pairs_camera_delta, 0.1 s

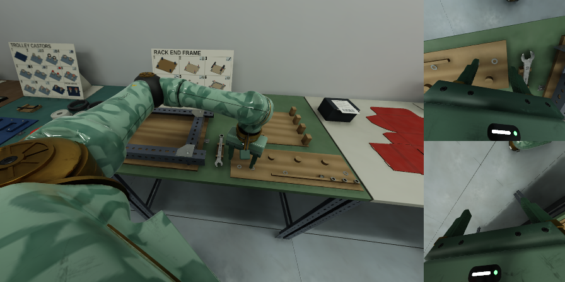R 487 329 16, 1 70 71, -74 -48 47, 110. L 103 67 496, 0 69 72, -88 -34 33, 66. Base. Head 42 46. Camera 448, 0 -70 -72

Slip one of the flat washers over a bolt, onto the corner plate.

L: position x=-1 y=+10 z=+13 rotation rx=+0.0 ry=+0.2 rz=+0.3 grip=-39 | base forward=+0 left=+0 turn_left=+0.0 | head pan=-0.2 tilt=+0.0
